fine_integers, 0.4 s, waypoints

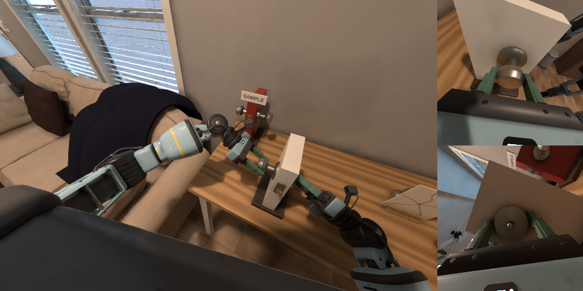R 451 -158 171, 53 82 21, 56 -14 -82, 77. L 477 -54 167, -24 -84 -48, -97 25 5, 54. Base. Camera 146 19 576, 68 17 -71, 24 -97 0
45125,-15828,17134,-14217,-55,-9556,7709,47709,-5407,16713,13474,-16929,7410,5413,0,0,0

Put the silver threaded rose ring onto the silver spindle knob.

45280,-15806,17084,-15446,-1989,-7608,7687,47656,-5550,16724,13479,-16928,7351,4417,-19,-23,-2
